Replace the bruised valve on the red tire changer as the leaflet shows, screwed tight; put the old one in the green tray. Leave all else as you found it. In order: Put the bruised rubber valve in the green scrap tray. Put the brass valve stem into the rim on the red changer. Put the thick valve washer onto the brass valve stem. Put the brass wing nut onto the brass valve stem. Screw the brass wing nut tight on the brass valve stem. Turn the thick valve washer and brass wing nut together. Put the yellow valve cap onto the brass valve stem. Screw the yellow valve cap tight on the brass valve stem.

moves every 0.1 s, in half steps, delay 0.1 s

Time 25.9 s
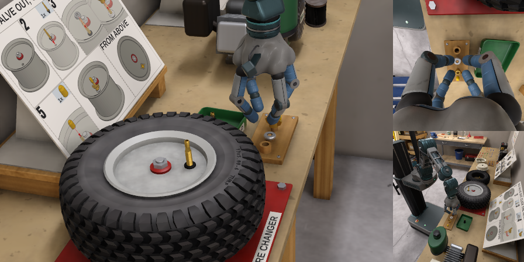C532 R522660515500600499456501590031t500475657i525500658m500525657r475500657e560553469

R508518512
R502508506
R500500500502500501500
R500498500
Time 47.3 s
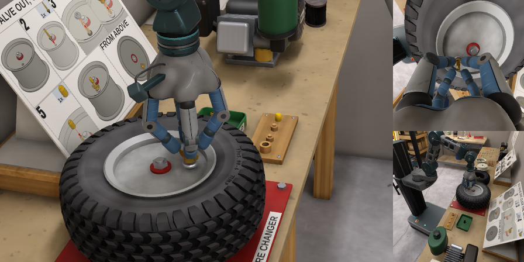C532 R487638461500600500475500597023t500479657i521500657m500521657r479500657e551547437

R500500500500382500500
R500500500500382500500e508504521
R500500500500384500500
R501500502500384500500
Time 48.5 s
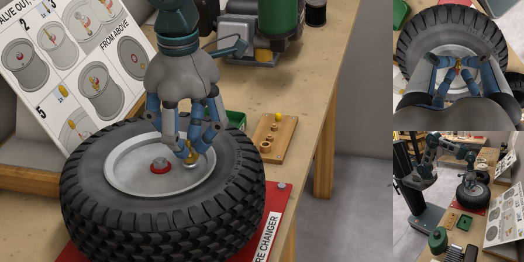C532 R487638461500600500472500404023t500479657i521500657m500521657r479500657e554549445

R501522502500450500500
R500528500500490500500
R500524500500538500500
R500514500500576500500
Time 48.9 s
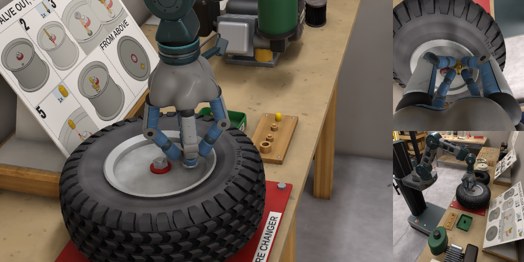C532 R487642461500600500511500401023t500479657i521500657m500521657r479500657e553550447

R500506500501600502500
R500502500500612500500
R500500500500616500500
R500500500500616500500r501500500
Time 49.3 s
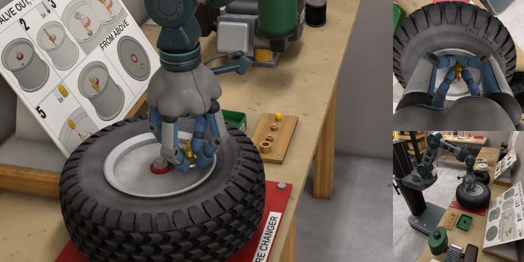C532 R487644461500600500446500416023t500479657i521500657m500521657r478500658e552549445

R500500500500618500500
R500500500500618500500
R500500500500616500500
R500500500500616500500
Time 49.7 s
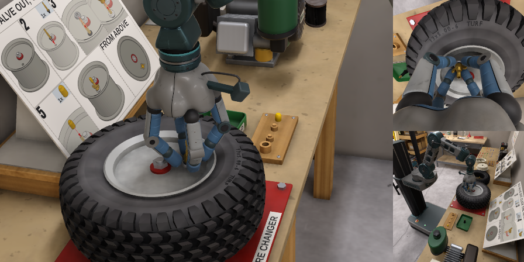C532 R487644461500600500401500487023t500479657i522500658m500521657r478500658e550549442

R498500501501618502500r501500499
R500500500501618502500t500499501
R500500500498616501500
R500500500498616501500i499500499
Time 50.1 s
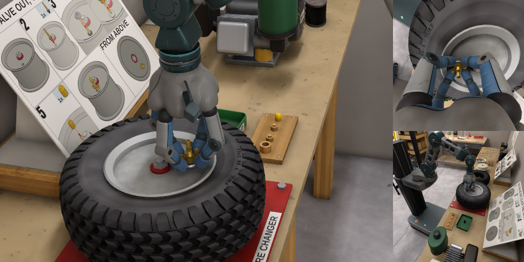C532 R487644461500600501426499567023t500479657i522500658m500521657r479500657e549548439

R500500500500618500500
R500500500500618500500e498498492
R500500500500616500500i498500499
R500500500500616500500r500500501
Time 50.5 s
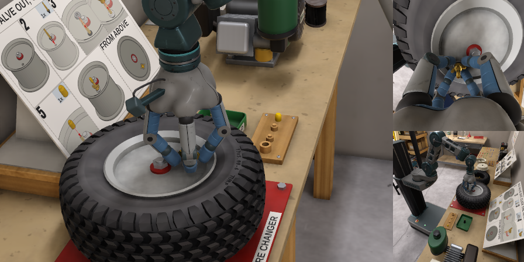C532 R487644460500600500504500600024t500478658i522500657m500521657r479500657e548548437

R499500498500616500500t500501500
R500500500501616502500
R500500500501612502500
R500500500500604500500
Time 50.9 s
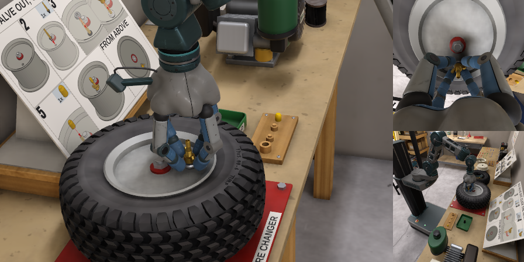C532 R487644461500600500578500562023t500479658i522500657m500521657r478500658e547548434

R500500500500580500500r502500499
R500500500500552500500i498500500
R500500500500524500500m500500501
R500500500
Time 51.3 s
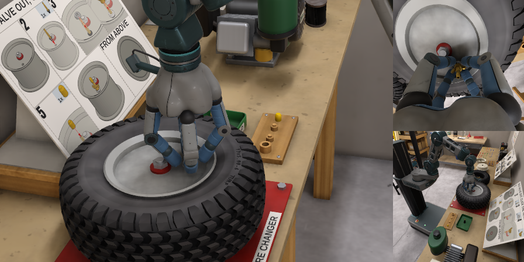C532 R487644461500600500600500507023t500479658i522500657m500521657r478500658e546548432

Rm500501501r502500499
R500500500500500500500
Ri498500499r503500498
R500498500
R500490500
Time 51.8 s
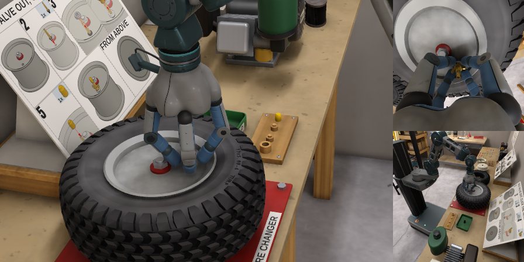C532 R487644461500600500600500504022t500479658i521500658m500520657r478500658e546548432

R500482500500498500500m500502501
R500474500500482500500m500501500
R501470502500460500500
R500478500500430500500i499500500r501500500
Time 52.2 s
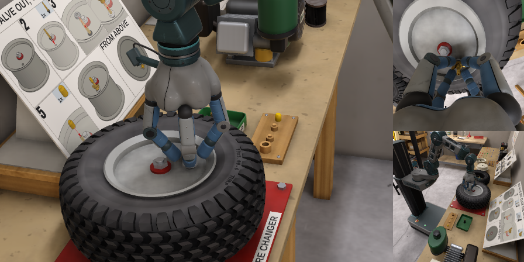C532 R487641460500600500600500510023t500479658i520500657m500522658r479500657e547548432

R502490499500404500500i501500501m500499500r499500501
R500498500500388500500
R500500500500382500500i501500500
R500500500500380500500
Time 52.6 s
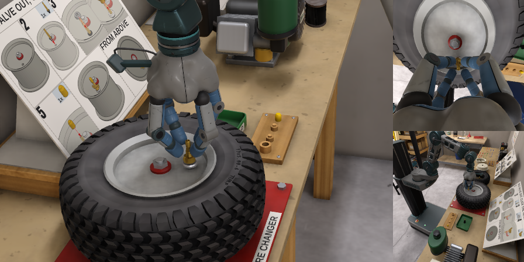C532 R487638461500600500573500568023t500479658i521500658m500521658r480500657e549547433

R500500500500380500500
R500500500500380500500
R500500500500382500500
R500500500500382500500
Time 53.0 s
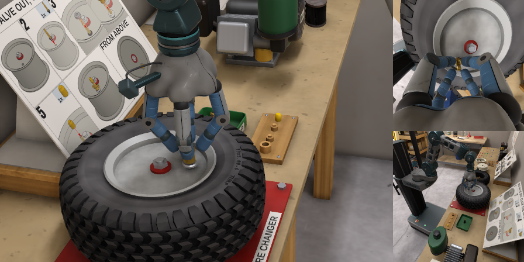C532 R487638460499600500493500600023t500479658i521500657m500521658r479500657e551547436

R501500502502380499500
R501500502502380499500
R500500500499382498500
R500500500499382498500
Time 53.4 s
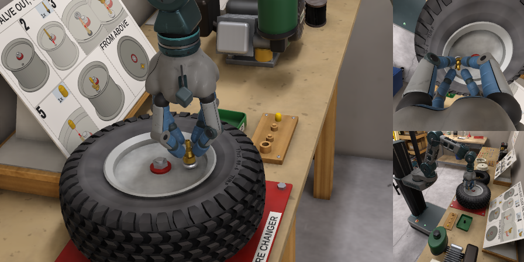C532 R487638461499600501418499558023t500479658i521500657m500521658r479500657e552547439

R500500500500380500500
R500500500500380500500
R500500500500380500500
R500500500500380500500
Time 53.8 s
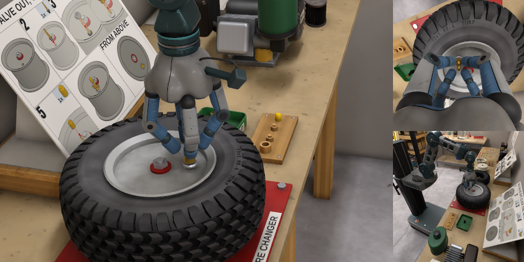C532 R487638461500600500404500473023t500479658i521500657m500521658r479500657e553547442

R500498500502382499500
R500500500502382499500
R500502500500382500500
R500504500500388500500
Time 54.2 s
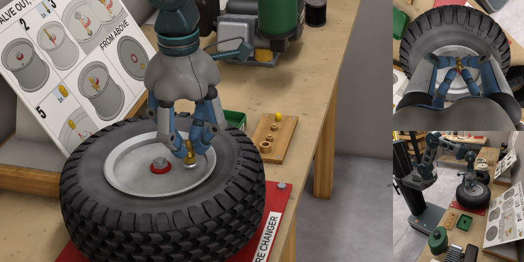C532 R487638461500600501459500409023t500479658i521500657m500521658r479500657e554548445

R500508500500404500500
R500518500500438500500
R500528500500478500500
R500526500500526500500
